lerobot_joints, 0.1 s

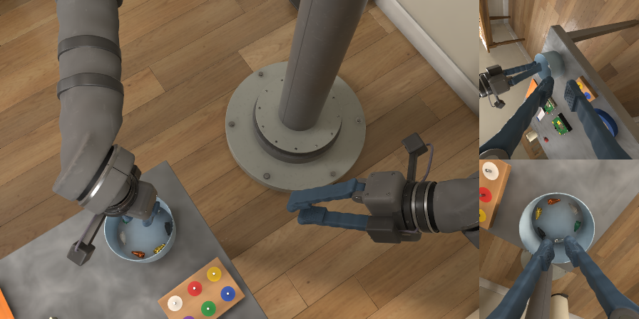R joints 84 -2 -92 40 -124 103 -11, 664 2 97, -1 -1 -100, 36 -93 0, 17. L joints 47 71 -50 115 -93 59 -156, 518 222 196, 33 -69 -64, 0 68 -73, 17. Camera 697 232 859, -26 -19 -95, -59 81 1
{"right_j1.pos": 84.3, "right_j2.pos": -1.9, "right_j3.pos": -92.0, "right_j4.pos": 40.4, "right_j5.pos": -124.2, "right_j6.pos": 103.1, "right_j7.pos": -10.9, "right_grip.pos": 13, "left_j1.pos": 47.3, "left_j2.pos": 70.9, "left_j3.pos": -49.5, "left_j4.pos": 115.3, "left_j5.pos": -92.9, "left_j6.pos": 59.2, "left_j7.pos": -156.4, "left_grip.pos": 14}

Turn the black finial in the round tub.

{"right_j1.pos": 81.2, "right_j2.pos": -4.2, "right_j3.pos": -93.2, "right_j4.pos": 35.4, "right_j5.pos": -123.8, "right_j6.pos": 102.2, "right_j7.pos": -13.1, "right_grip.pos": 13, "left_j1.pos": 47.3, "left_j2.pos": 70.9, "left_j3.pos": -49.5, "left_j4.pos": 115.3, "left_j5.pos": -92.9, "left_j6.pos": 59.2, "left_j7.pos": -156.5, "left_grip.pos": 14}
